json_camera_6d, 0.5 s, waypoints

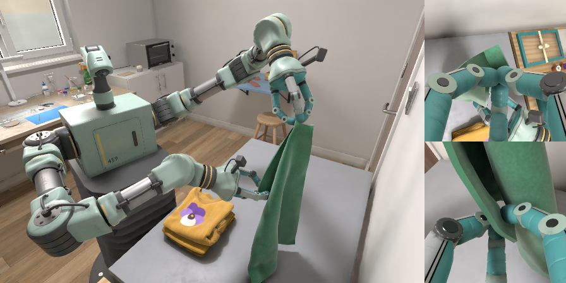R 137 134 678, 92 27 29, -19 94 -28, 0, tips 0 -5 147, 11 7 146, -4 4 148. L 199 -51 572, 20 95 -26, -27 -20 -94, 1, tips 0 9 144, 5 -1 141, -12 -1 143. Base. Camera 1483, -2 -87 -50
{"right": {"position": [0.137, 0.134, 0.678], "rotation": [0.352, -0.200, -0.914, -0.189, 0.942, -0.279], "gripper": 0.000, "thumb": [0.000, -0.005, 0.147], "index": [0.011, 0.007, 0.146], "middle": [-0.004, 0.004, 0.148]}, "left": {"position": [0.199, -0.051, 0.572], "rotation": [0.942, -0.257, -0.216, -0.271, -0.202, -0.941], "gripper": 0.001, "thumb": [0.000, 0.009, 0.144], "index": [0.005, -0.001, 0.141], "middle": [-0.012, -0.001, 0.143]}, "base": [0.000, 0.000, 0.000]}

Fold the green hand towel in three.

{"right": {"position": [0.096, 0.120, 0.624], "rotation": [0.342, -0.324, -0.882, -0.233, 0.880, -0.413], "gripper": 0.036, "thumb": [0.000, 0.022, 0.129], "index": [-0.020, -0.011, 0.122], "middle": [0.029, -0.017, 0.117]}, "left": {"position": [0.194, -0.069, 0.555], "rotation": [0.973, -0.212, 0.093, 0.022, -0.316, -0.948], "gripper": 0.013, "thumb": [0.000, -0.009, 0.132], "index": [-0.015, 0.009, 0.125], "middle": [0.014, 0.009, 0.125]}, "base": [0.000, 0.000, 0.000]}
